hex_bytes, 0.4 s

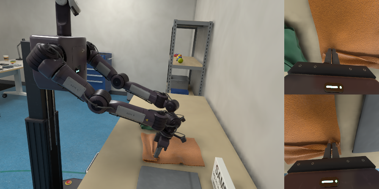R 110 588 869, -29 96 5, -14 1 -99, 4. L 158 590 1070, -20 98 3, -14 0 -99, 2. Base. Camera 1417, 2 29 96, 100 -6 0

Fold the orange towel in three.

7F97F87F47FE809800FFF7FC80B7EF7FA809801F64800800800
